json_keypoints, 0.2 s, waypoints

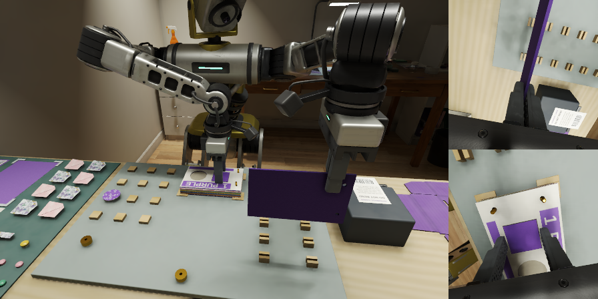R 335 66 46, 0 0 -100, 100 4 0, 47. L 557 288 204, -1 0 -100, -100 -4 0, 2. Base. Camera 896 184 445, -85 -16 -49, -17 98 -2
{"right": {"points": [335.6, 65.8, 166.5, 302.2, 64.7, 46.5, 368.7, 67.5, 46.4]}, "left": {"points": [557.6, 287.7, 323.7, 545.8, 287.6, 203.7, 568.2, 288.4, 203.6]}, "base": [0.0, 0.0, 0.000]}

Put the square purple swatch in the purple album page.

{"right": {"points": [335.5, 65.8, 166.5, 296.5, 64.4, 46.6, 374.6, 67.7, 46.5]}, "left": {"points": [557.6, 287.7, 323.7, 546.9, 287.7, 203.8, 567.1, 288.4, 203.7]}}
